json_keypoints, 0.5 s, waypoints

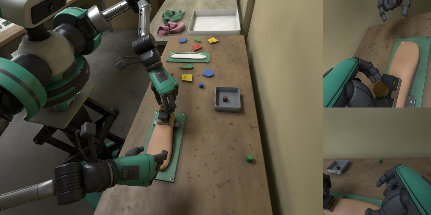R 488 -250 145, 1 77 -64, 100 -1 0, 33, tips 15 14 124, 15 79 126, 6 44 74, -10 40 66, -21 40 59. L 473 -44 118, 0 0 -100, -71 70 0, 41, tips 15 -19 125, 23 -75 125, 6 -75 126, -10 -41 63, -21 -39 58. Base. Camera 626 -513 595, -23 68 -70, 97 22 -11
{"right": {"points": [486.8, -342.6, 221.4, 461.7, -250.1, 144.5, 514.3, -250.7, 144.6], "thumb": [15.1, 13.7, 124.5], "index": [15.0, 79.2, 125.5], "middle": [6.1, 43.5, 74.2], "ring": [-9.7, 40.3, 65.8], "little": [-21.1, 39.6, 59.3]}, "left": {"points": [473.8, -43.7, 238.1, 451.7, -22.5, 118.1, 495.2, -65.5, 118.1], "thumb": [15.2, -18.7, 124.9], "index": [23.3, -74.9, 125.5], "middle": [6.3, -74.8, 125.6], "ring": [-9.9, -40.6, 63.0], "little": [-21.3, -38.6, 58.0]}, "base": [0.0, 0.0, 0.000]}

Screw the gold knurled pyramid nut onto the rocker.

{"right": {"points": [487.6, -343.4, 220.4, 462.3, -250.4, 144.1, 515.2, -250.9, 144.2], "thumb": [15.2, 13.3, 124.4], "middle": [6.2, 43.7, 73.9], "ring": [-9.7, 40.2, 65.4], "little": [-20.8, 39.6, 59.4]}, "left": {"points": [476.5, -44.7, 238.0, 446.9, -54.6, 118.5, 502.8, -35.6, 117.6], "thumb": [15.2, -20.7, 124.9], "index": [24.3, -74.8, 126.0], "middle": [6.3, -73.8, 125.6], "ring": [-9.9, -40.7, 65.7], "little": [-21.4, -38.5, 58.9]}, "base": [0.1, 0.0, 0.000]}
